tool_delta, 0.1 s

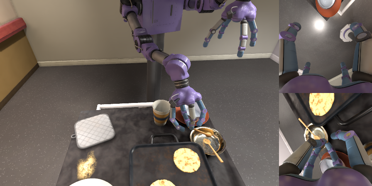R 218 565 491, 24 86 -45, -12 48 87, 0, tips 0 -8 178, 38 0 179, 0 11 179, -37 0 179. L 420 296 759, 0 100 0, -100 0 0, 195, tips 0 110 179, 110 0 179, 0 -110 179, -110 0 179. Camera 644, -1 61 79, 100 2 0

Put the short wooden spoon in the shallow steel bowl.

R501505506502498499500t500503498i500500500m500494497r500500500 L500500500
